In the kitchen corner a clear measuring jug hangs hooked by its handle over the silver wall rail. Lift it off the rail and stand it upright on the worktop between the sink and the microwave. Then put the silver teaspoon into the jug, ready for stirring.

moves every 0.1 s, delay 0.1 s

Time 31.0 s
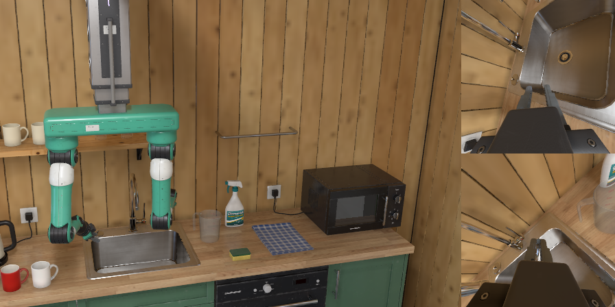C518 R430790900490559580581551472008e430758791 L346810847519565574548560436026e337752743

R566472522509504484500
R566472521509504483500
R566472521508504483500
R567472520508504483500
R566472520507504484500
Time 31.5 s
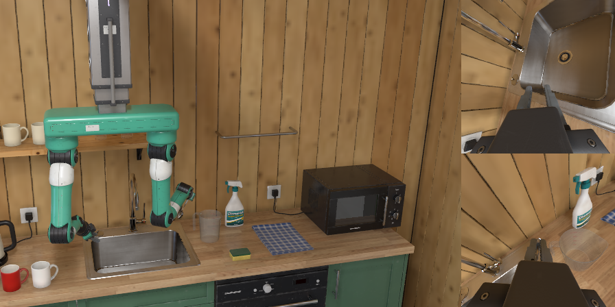C518 R458778909507548587590535474008e432758801 L346810847519565574548560436026e337752743

R565472519507504484500
R557475517506504486500
R545480513505503488500
R530487509503502492500
R516493505
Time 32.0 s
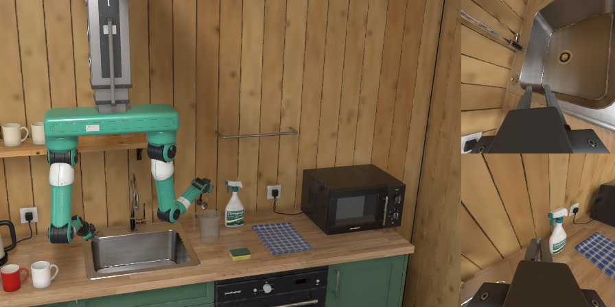C518 R482768917520537591594518472008e438757811 L346810847519565574548560436026e337752743

hold
R502499501
hold
hold
R500500500
hold
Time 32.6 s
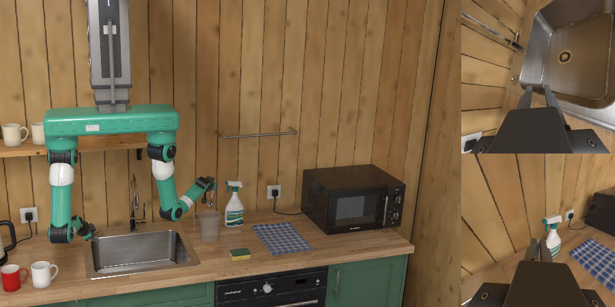C518 R485766918521536591594516471008e439757812 L346810847519565574548560436026e337752743

R500507500499500500500
R499518501496500501500
R498534502492500502500
R498547503488501503500
R498556503486501504500
R498560503485500504500
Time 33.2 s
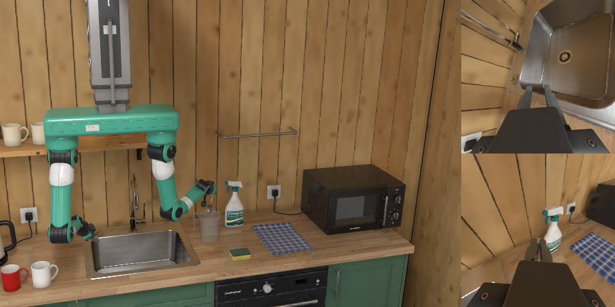C518 R484778918521545587594515469008e440757814 L346810847519565574548560436026e337752743

R497560503485500504500
R498558502485500503500
R497556502486500503500
R497554502486500503500
R498547501489500503500
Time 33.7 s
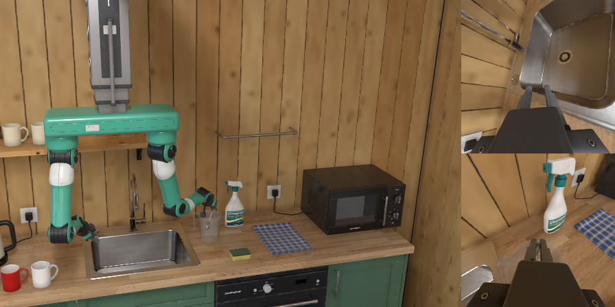C518 R483804920518563576593513466008e443754822 L346810847519565574548560436026e337752743

R499538501492500502500
R499526500495500502500
hold
hold
hold
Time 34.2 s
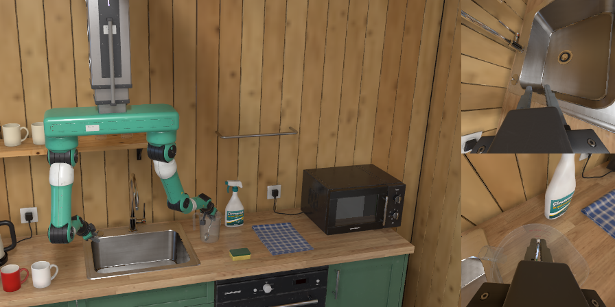C518 R483817920516570569593513465008e446752827 L346810847519565574548560436026e337752743

hold
R500501499500500499512
hold
hold
hold
hold
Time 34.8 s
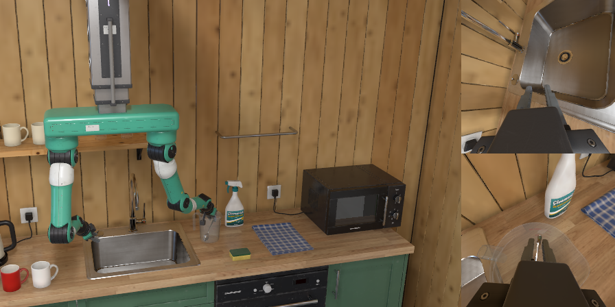C518 R483817920517571569593512465020e446752827 L346810847519565574548560436026e337752743

hold
R500494500501500500500
R500484499
R499471495503501500500
R498461491504501499500
R496455484507501497500
